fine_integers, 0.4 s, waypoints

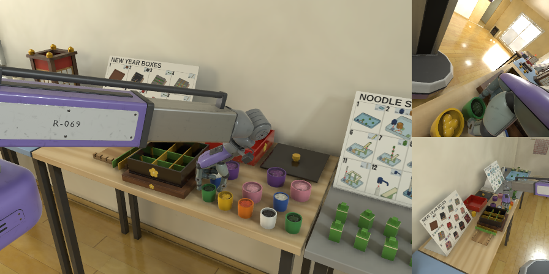R 562 -219 41, -1 4 -100, -39 92 4, 23, tips 15 18 122, 15 76 123, 6 37 87, -9 31 78, -18 32 70. Base. Camera -168 -598 619, 79 42 -45, 47 -88 0
56222,-21871,4128,6190,-30782,-687,2307,1530,1805,12198,1538,7552,12320,634,3673,8652,-860,3134,7834,-1817,3242,7033,0,0,0

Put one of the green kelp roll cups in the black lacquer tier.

56223,-21957,4654,6189,-30782,-690,1873,1530,2043,12202,1544,7078,12323,633,3676,8646,-865,3121,7799,-1820,3292,7123,3,24,0
